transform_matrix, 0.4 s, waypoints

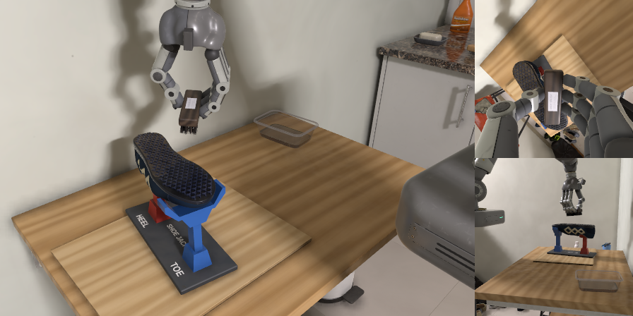R 562 232 294, 13 -1 -99, -62 -78 -7, 28, tips 0 -28 176, 30 23 178, 0 23 177, -30 24 177. Base. Camera -90 613 588, 70 -52 -49, -60 -80 -1
matrix: 0.777 -0.616 0.130 0.562 -0.619 -0.785 -0.015 0.232 0.111 -0.069 -0.991 0.294; gripper: 0.028; thumb: 0.000 -0.028 0.176; index: 0.030 0.023 0.178; middle: 0.000 0.023 0.177; ring: -0.030 0.024 0.177
base: 0.000 0.000 0.000

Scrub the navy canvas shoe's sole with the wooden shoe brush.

matrix: 0.676 -0.736 0.019 0.551 -0.736 -0.677 -0.006 0.318 0.017 -0.010 -1.000 0.285; gripper: 0.014; thumb: 0.000 -0.004 0.166; index: 0.030 0.010 0.173; middle: 0.000 0.008 0.171; ring: -0.030 0.014 0.174
